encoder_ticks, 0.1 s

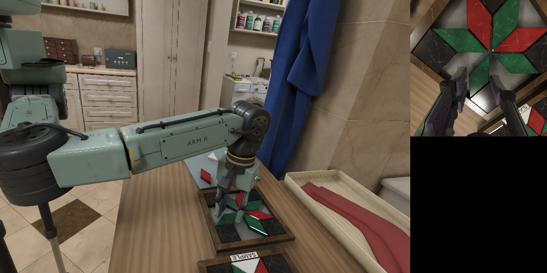R joints 79 90 -82 91 90 -98 -30, 686 -307 43, 0 0 -100, 67 -75 0, 37. Torso joints 616. Base. Camera 468 -664 422, 31 86 -40, 95 -30 10
2945,3076,1110,3081,3076,937,1709,37,616,0,0,2048

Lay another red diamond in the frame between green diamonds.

2938,3090,1120,3089,3091,928,1716,47,615,0,0,2048
